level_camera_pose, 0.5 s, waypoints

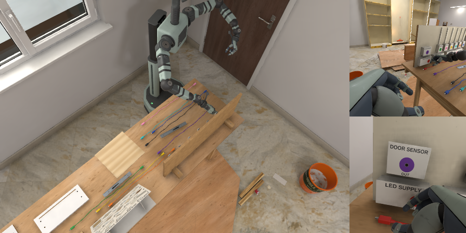R 422 1831 1066, 64 73 22, 46 -15 -88, 15, tips 13 20 104, 13 58 105, 5 37 63, -9 34 55. L 538 1670 1552, -67 62 -41, -52 0 85, 14, tips 13 -20 105, 13 -58 106, 5 -36 63, -8 -34 55. Base. Camera 1892, 4 88 48, 100 -5 0
R606958517564573522546485412015t500500500i500500500m500500500r500500500 L634917638433562459448500585014t500500500i500500500m500500500r500500500 B500500500

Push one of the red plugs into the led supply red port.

R606960516565573521546485412015m500500499
